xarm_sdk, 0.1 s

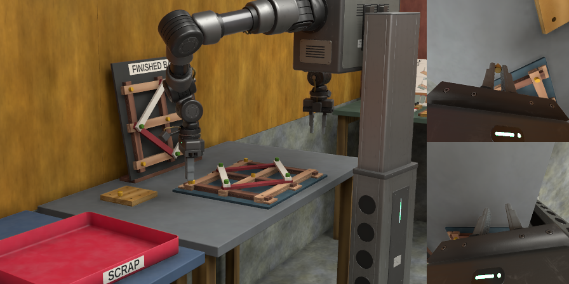R 300 -220 932, 0 0 -100, -91 -42 0, 33. L 288 485 890, 0 1 -100, 84 -54 0, 14. Base. Camera -1155 1900 1432, 67 -71 -21, -73 -69 0
right.set_servo_cartesian([300.2, -219.6, 932.5, 179.9, 0.0, -65.0])
right.set_gripper_position(258)
left.set_servo_cartesian([287.6, 484.8, 890.5, -179.9, -0.3, 57.2])
left.set_gripper_position(109)
base.move(0.0, 0.0, 0.0)

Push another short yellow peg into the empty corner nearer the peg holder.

right.set_servo_cartesian([300.2, -219.6, 932.5, 180.0, 0.0, -65.0])
left.set_servo_cartesian([244.6, 444.2, 891.7, -179.9, -0.1, 57.1])
left.set_gripper_position(0)
